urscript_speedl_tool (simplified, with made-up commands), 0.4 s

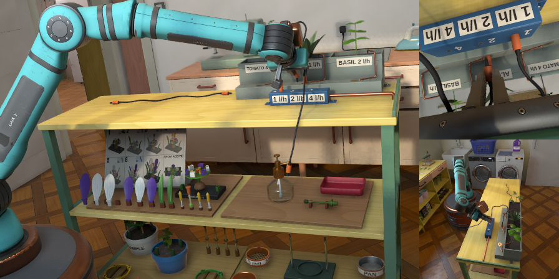R 224 285 1430, 32 53 79, -93 1 38, 12. Camera 1154, -4 31 95, 99 14 0

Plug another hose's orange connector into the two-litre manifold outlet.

speedl(in_tool([0.002, -0.001, 0.002, 0.00, 0.00, 0.00]), a=5)
rq_move(255)
